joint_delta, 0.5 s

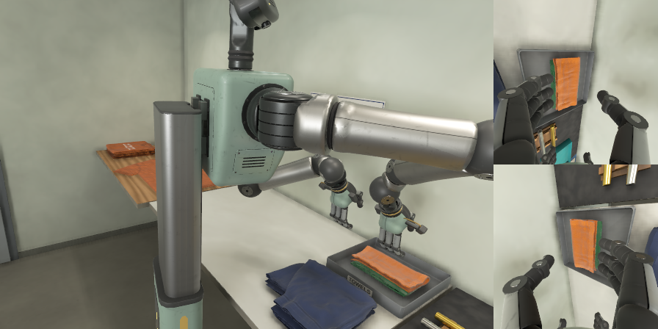R joints 91 47 -118 122 -40 -45 -45, 548 -164 237, 60 13 -79, -77 -19 -61, 69, tips 0 -44 145, 23 43 147, 0 43 147, -23 44 147. L joints 17 4 -39 112 -60 -109 -72, 505 22 239, 60 15 -79, 77 17 61, 70, tips 0 44 145, 23 -43 147, 0 -43 146, -23 -44 147. Torso joints 905. Base. Camera -229 -802 722, 35 89 -30, 93 -35 5

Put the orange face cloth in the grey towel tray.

done
